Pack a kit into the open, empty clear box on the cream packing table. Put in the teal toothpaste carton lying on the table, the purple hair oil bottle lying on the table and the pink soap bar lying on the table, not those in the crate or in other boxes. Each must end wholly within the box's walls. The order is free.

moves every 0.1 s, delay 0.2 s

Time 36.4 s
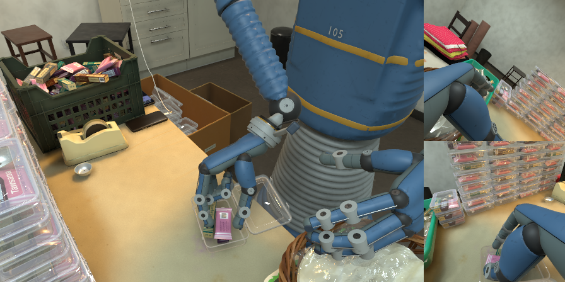C537 R507657383497582442400501507026t527539698i527610700m511571602r482568591e508533495 L553611360416540535537496593154t526517696i537333699m507332700r478331694e663489363

R500459539m500500503r500500506
R500464544m500500503
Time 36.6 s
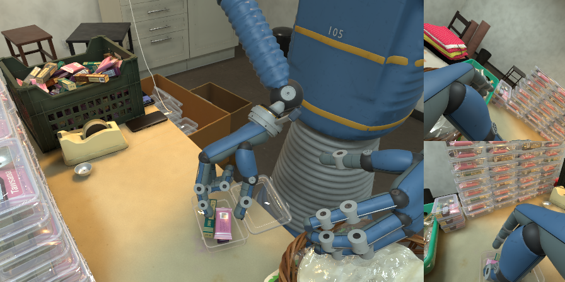C537 R507649386496582442400500507027t527538698i527611700m511571610r482565600e506527497 L553611360416540535537496593154t526517696i537333699m507332700r478331694e663489363

R500469544r500500502
R499472541m500500504e485475527
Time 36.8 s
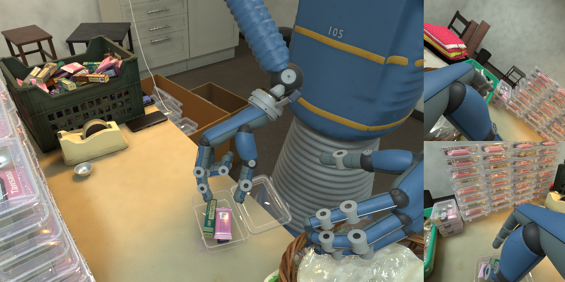C537 R507641392496582443400500507028t527538698i527612700m511571611r482565604e504519501 L553611360416540536537496593154t526517696i537333699m507332700r478331694e663489363

R500476536m500500504e487480524
R500480531
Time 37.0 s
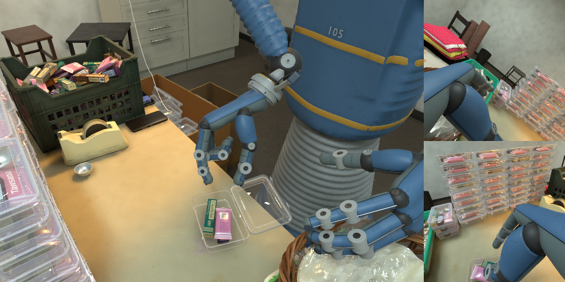C537 R507635400496582442400500507028t527538698i527612700m511571614r482565606e501512507 L553611360416540535537496593154t526517696i537333699m507332700r478331694e663489363

R500487520m500500503
R500494510
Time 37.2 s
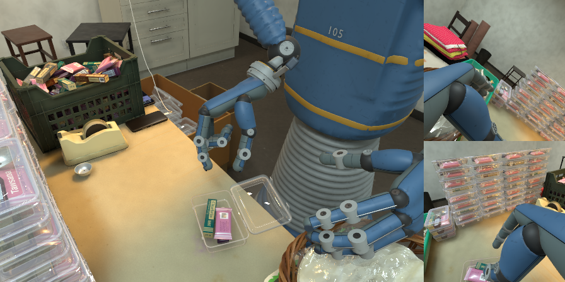C537 R507631407496582442400500507028t527538698i527612700m511570616r482565606e499508512 L553611360416540535537496593154t526517696i537333699m507332700r478331694e663489363

Rm500500502
hold
